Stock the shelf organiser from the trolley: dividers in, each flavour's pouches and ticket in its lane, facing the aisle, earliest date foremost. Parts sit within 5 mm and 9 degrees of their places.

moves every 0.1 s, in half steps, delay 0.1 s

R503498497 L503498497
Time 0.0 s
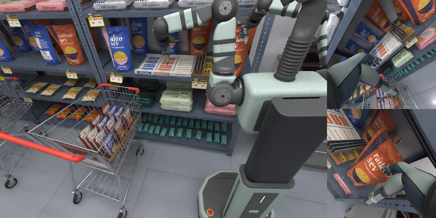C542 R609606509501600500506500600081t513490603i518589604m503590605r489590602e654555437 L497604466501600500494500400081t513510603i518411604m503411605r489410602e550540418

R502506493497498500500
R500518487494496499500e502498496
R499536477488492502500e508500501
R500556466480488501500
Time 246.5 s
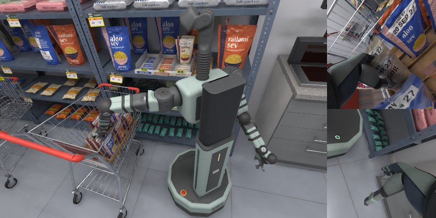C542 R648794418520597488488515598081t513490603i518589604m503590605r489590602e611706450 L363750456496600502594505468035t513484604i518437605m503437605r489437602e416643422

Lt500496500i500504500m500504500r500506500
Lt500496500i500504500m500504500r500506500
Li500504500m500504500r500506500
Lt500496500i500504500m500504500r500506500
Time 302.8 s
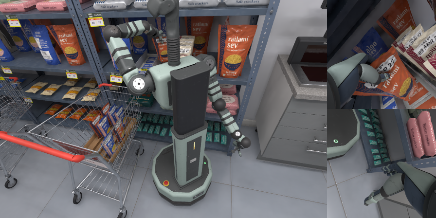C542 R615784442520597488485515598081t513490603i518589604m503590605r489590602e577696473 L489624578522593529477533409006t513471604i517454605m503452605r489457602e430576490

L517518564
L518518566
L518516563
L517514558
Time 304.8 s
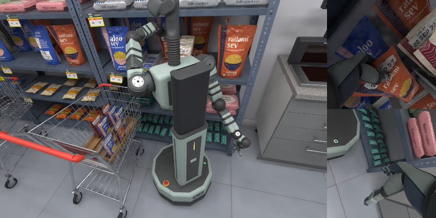C542 R614784442520597488485515598081t513490603i518589604m503590605r489590602e577696473 L496632607521593529477534409006t513471604i517454605m503452605r489457602e449590507

hold
hold
hold
hold
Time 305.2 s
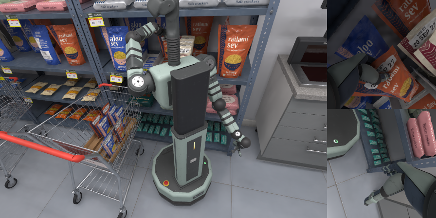C542 R615784442520597488485515598081t513490603i518589604m503590605r489590602e577696473 L496632607521593529477534409006t513471604i517454605m503452605r489457602e449590507

hold
hold
hold
L497498497500502500500
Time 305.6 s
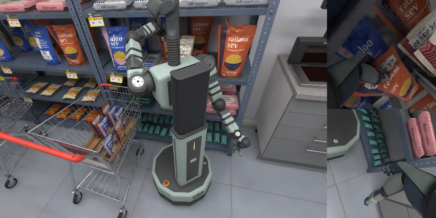C542 R615784442520597488485515598081t513490603i518589604m503590605r489590602e577696473 L496632607521593529477534409006t513471604i517454605m503452605r489457602e449590507

L497498497500504500500
L497500500500506500500
L496502501500508500500
L496504501502512499500
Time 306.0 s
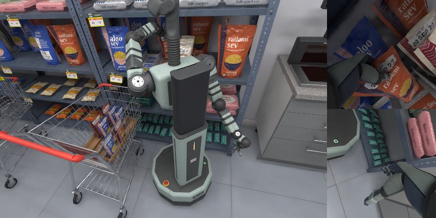C542 R615784442520597488485515598081t513490603i518589604m503590605r489590602e577696473 L496632607522593528473534410006t513471604i517454605m503452605r489457602e448591507

L494504502502514499500
L494506502500512500500
L496512501500512500500
L500514500500510500500
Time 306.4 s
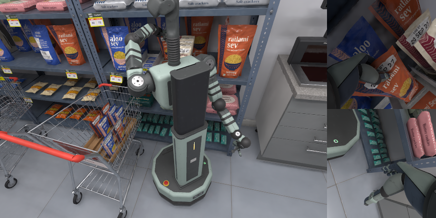C542 R614784442520597488485515598081t513490603i518589604m503590605r489590602e577696473 L495634608525593526465534413006t513471604i517454605m503452605r489457602e447594509

L497514500500506500500
L499514498500504500500
L500512500
L503508503
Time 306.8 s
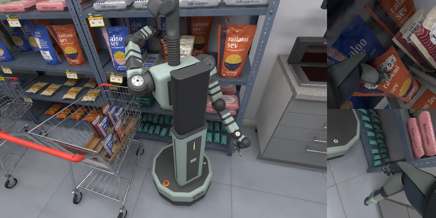C542 R614784442520597488485515598081t513490603i518589604m503590605r489590602e577696473 L495638609526593525462534414006t513471604i517454605m503452605r489457602e446597510

L506506508
L509504511
L510502512
L507500512
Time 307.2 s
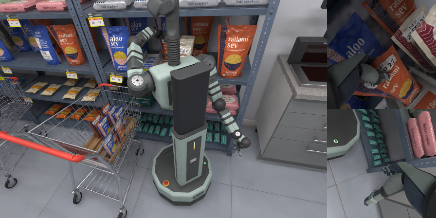C542 R615784442520597488485515598081t513490603i518589604m503590605r489590602e577696473 L497639611526593525462534414006t513471604i517454605m503452605r489457602e450599512

L508500509
L506500508
L504500505
hold
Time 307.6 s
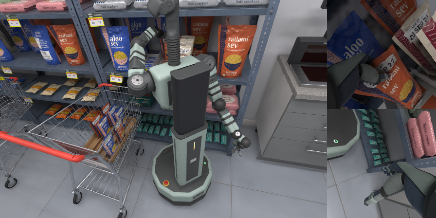C542 R615784442520597488485515598081t513490603i518589604m503590605r489590602e577696473 L498640614526593525462534414006t513471604i517454605m503452605r489457602e454602513

hold
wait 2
Lt500498500i500501500r500499500
Lt500503500i500495500m500495501r500493501
Lt500508500i500490500m500491501r500487500
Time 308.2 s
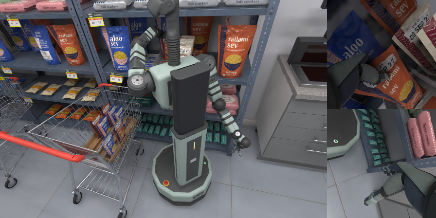C542 R615784442520597488485515598081t513490603i518589604m503590605r489590602e577696473 L498640614526593525462534414007t513471604i517452606m503451605r489455602e454602513

Lt500509500i500488499m500490500r500486500
Lt500508500i500491500m500493500r500489500
Lt500504500
hold
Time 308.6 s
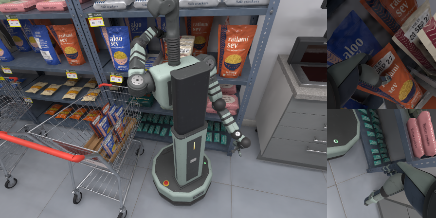C542 R615784442520597488485515598081t513490603i518589604m503590605r489590602e577696473 L498640614526593525462534414027t513480604i517441605m503441605r489441602e454602513

hold
L499494496502498499500t500502500i500498500m500498500r501498500
L499486496t500505500i500495500m500495500r501495500
L499474496506494498500m500495500r500495500
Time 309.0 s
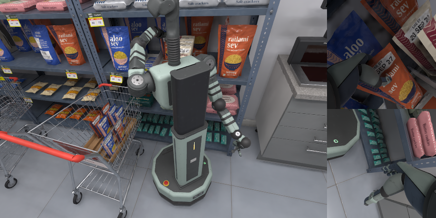C542 R615784442520597488485515598081t513490603i518589604m503590605r489590602e577696473 L498638614526593526463534414031t513482604i517439605m503439605r490439602e454602513

L499462496510488497500
L499450493512486495500
L498442491512484495500
L495446481512486498500
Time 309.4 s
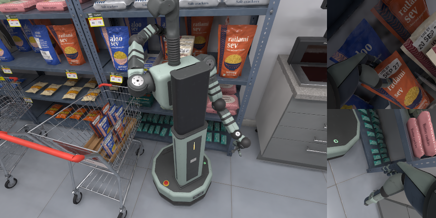C542 R614784442520597488485515598081t513490603i518589604m503590605r489590602e577696473 L498629613526590535472542414037t513486604i517436605m503436605r489435602e452595510

L491454464510488500500e466456471
L484464440508490501500
L476474421507492505500
L472482406505496506500
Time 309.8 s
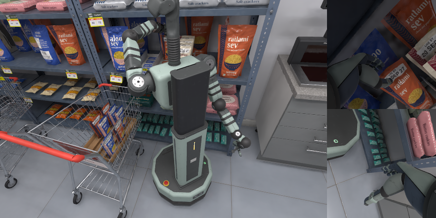C542 R615784442520597488485515598081t513490603i518589604m503590605r489590602e577696473 L496621605523588543478547415037t513486604i517436605m503435605r489435602e445587504

L474480400505496506500
L473486395502496506500
L472490401501496507500
L473492408501498507500
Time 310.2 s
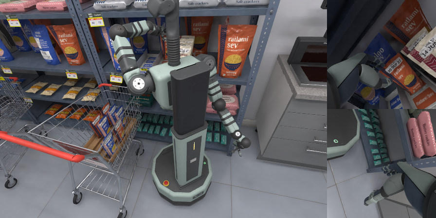C542 R615784442520597488485515598081t513490603i518589604m503590605r489590602e577696473 L490618582516587546479549415037t513486604i517436605m503435605r489435602e432573487

L475490414502498506500e464474441
L478492430502498506500
L486494452501498504500
L493496472
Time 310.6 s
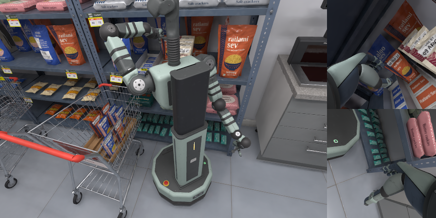C542 R614784442520597488485515598081t513490603i518589604m503590605r489590602e577695473 L485616567512587548478550416037t513486604i517436605m503435605r489435602e426569477

hold
hold
hold
hold
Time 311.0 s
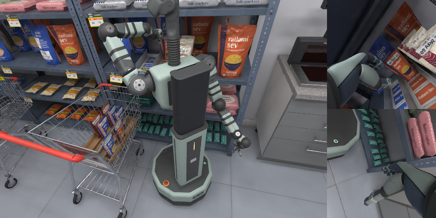C542 R614784442520597488485515598081t513490603i518589604m503590605r489590602e577695473 L485616566512587548478549416037t513486604i517436605m503435605r489435602e426568476

hold
L491506495500498500500
L482514494497494500500
L467524491497490500500
L453532490497486500500
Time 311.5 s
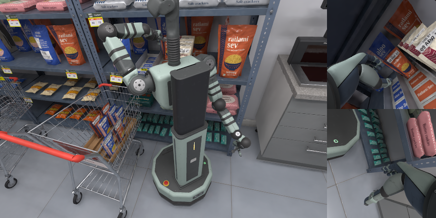C542 R615784442520597488485515598081t513490603i518589604m503590605r489590602e577695473 L482619565510588547482548414037t513486604i517436605m503435605r489435602e424569475

L439544486494480499500
L426554483494476499500
L421560480494474499500
L417564481492474499500
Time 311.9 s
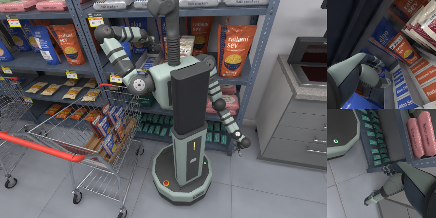C542 R614784442520597488485515598081t513490603i518589604m503590605r489590602e577695473 L467630561503589545497545411037t513486604i517436605m503435605r489435602e420570473

L418564482492474499500e474518503
L417564481492474499500e474522506
L418564479493472498500e478520505
L418564479493472498500e481520508
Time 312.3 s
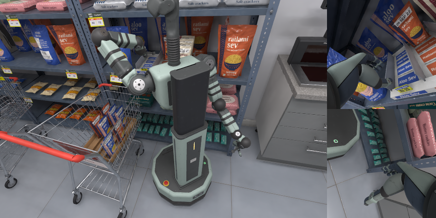C542 R614784442520597488485515598081t513490603i518589604m503590605r489590602e577696473 L449645557496592539515539409037t513486604i517436605m503435605r489435602e415574474

L421564480493472498500e479522509
L420564478493472498500
L418566479492472496500
L419564481492472496500
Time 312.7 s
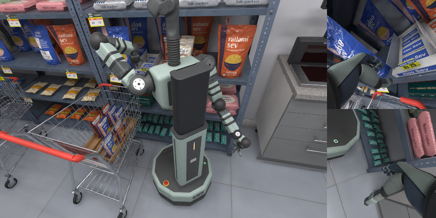C542 R614784442520597488485515598081t513490603i518589604m503590605r489590602e577696473 L432659552491594532535533412037t513486604i517436605m503435605r489435602e410580476

L418564479493472495500
L418564479493472495500
L418564482493472495500
L415562485493472495500e467544501
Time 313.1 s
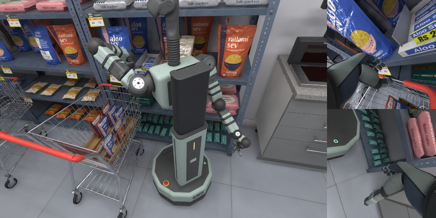C542 R614784442520597488485515598081t513490603i518589604m503590605r489590602e577696473 L414674547488596525553527420037t513486604i517436605m503435605r489435602e404587477

L415560485495472494500e466546497
L415562485495472494500e468544496
L415560485494472492500e473544496
L414560483494472492500e474544493
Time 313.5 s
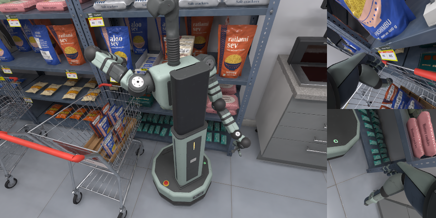C542 R614784442520597488485515598081t513490603i518589604m503590605r489590602e577695473 L395687543489598517570520432037t513486604i517436605m503435605r489435602e397597476

L414556483496474493500
L412556482496474493500
L412554479496474493500
L412552479496474493500
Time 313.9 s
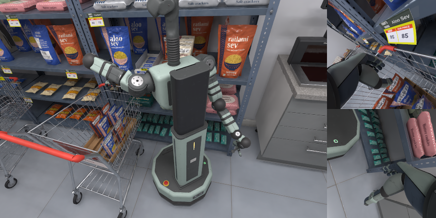C542 R614784442520597488485515598081t513490603i518589604m503590605r489590602e577695473 L376700539492599512583513447037t513486604i517436605m503435605r489435602e392606474

L412554479496474493500
L419554481496476493500
L429556483498480494500
L444556486499484496500
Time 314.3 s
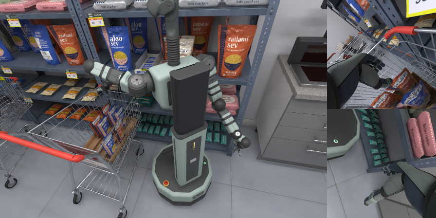C542 R614784442520597488485515598081t513490603i518589604m503590605r489590602e577695473 L359712535495600508592507462037t513486604i517436605m503435605r489435602e390615475

L461550491499488496500
L478540495500492497500
L490530498
L499520498
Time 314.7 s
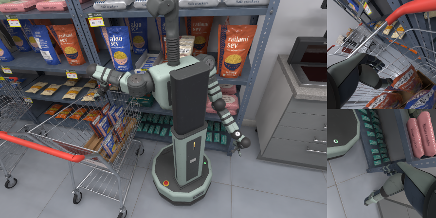C542 R614784442520597488485515598081t513490603i518589604m503590605r489590602e577695473 L353722533497600507595505468037t513486604i517436605m503435605r489435602e391622478

L502508499
hold
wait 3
L503496500
L504496502
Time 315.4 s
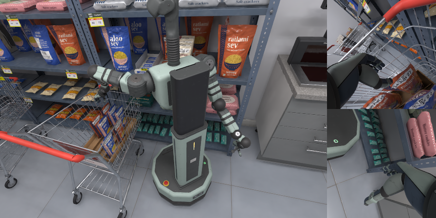C542 R614784442520597488485515598081t513490603i518589604m503590605r489590602e577695473 L353723533497600507594505468037t513486604i517436605m503435605r489435602e391623479

hold
hold
hold
L502508499
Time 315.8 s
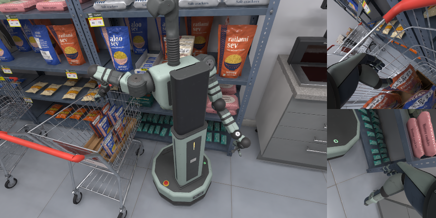C542 R614784442520597488485515598081t513490603i518589604m503590605r489590602e577695473 L353723533497600507594505468037t513486604i517436605m503435605r489435602e391623479

L502520499
L500536500
L498550501
L498556501
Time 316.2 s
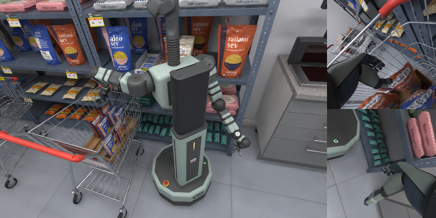C542 R614784442520597488485515598081t513490603i518589604m503590605r489590602e577695473 L353730533497600507594505468037t513486604i517436605m503435605r489435602e392629481

L500554500
L502552499500500500500
L502550499
L502548499
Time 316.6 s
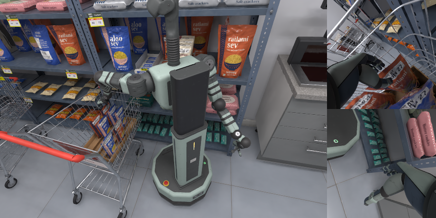C542 R614784442520597488485515598081t513490603i518589604m503590605r489590602e577695473 L352742533497600507594505468037t513486604i517436605m503435605r489435602e395639485

L503546500
L502534499
L502520499
L502508499
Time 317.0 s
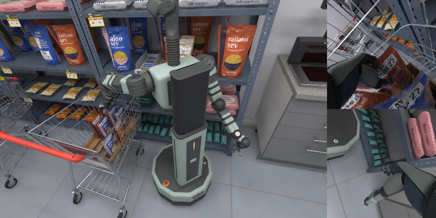C542 R614784442520597488485515598081t513490603i518589604m503590605r489590602e577695473 L352750534497600507594505468037t513486604i517436605m503435605r489435602e398646486

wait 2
Lt500498500i500502500m500502500r500502500
Lt500494500i500505500m500505500r500505500
Li500505500m500505500r500505500
Li500505500m500505500r500506500
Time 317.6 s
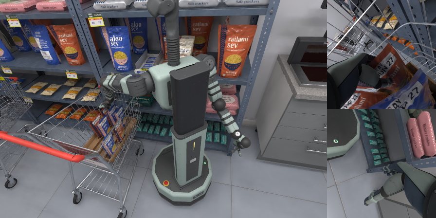C542 R614784442520597488485515598081t513490603i518589604m503590605r489590602e577695473 L353750534497600507594505468032t513483604i517439605m503438605r489438602e398647486

Lt500496500i500505500m500505500r500506500
Li500505500m500505500r500506500
Lt500496500i500506500m500505500r500506500
Lt500496500i500506500m500506500r500506500
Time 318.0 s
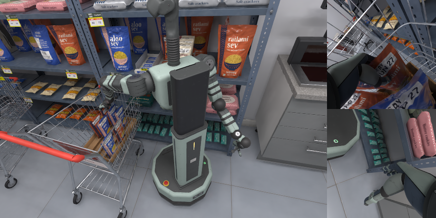C542 R614784442520597488485515598081t513490603i518589604m503590605r489590602e577695473 L353750534497600507594505468023t513479605i517444606m503444606r489445603e398647486

Lt500495500i500506500m500506500r500506500
Lt500495500i500507500m500506500r500506500
Lt500494500m500505500
Lt499493499
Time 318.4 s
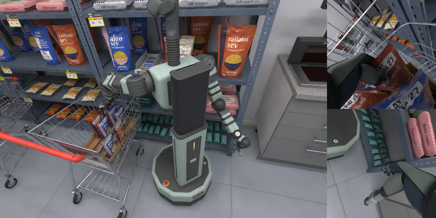C542 R614784442520597488485515598081t513490603i518589604m503590605r489590602e577695473 L352750534497600507594505468014t513477605i517450606m503450606r489451603e398647486

Lt499492499i500503499
Lt500494499i500505499m500502499r500503499
Lm500502499r500506499
Lt500495499i500505499m500503499r500508499
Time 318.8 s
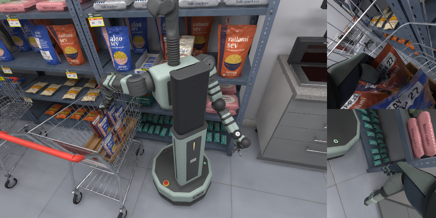C542 R614784442520597488485515598081t513490603i518589604m503590605r489590602e577695473 L352750534497600507594505468008t513473605i518452606m503453606r489453603e398647486

Li500505499
hold
Lm500502500r501503500
hold
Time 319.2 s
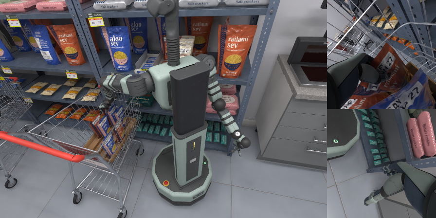C542 R614784442520597488485515598081t513490603i518589604m503590605r489590602e577695473 L353750534497600507594505468005t513473605i518455606m503455605r489459603e398647486

hold
L502492499
L499484498r500502499
L499468498
L500452497e479456484
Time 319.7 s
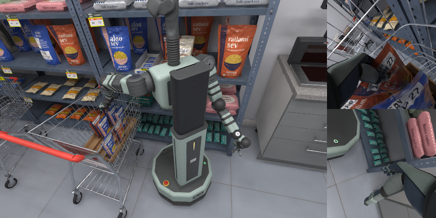C542 R614784442520597488485515598081t513490603i518589604m503590605r489590602e577695473 L352748534497600507594505468004t513473605i518456606m503456605r489460603e397644486

L500430497
L500416497
L500404500
L502398499
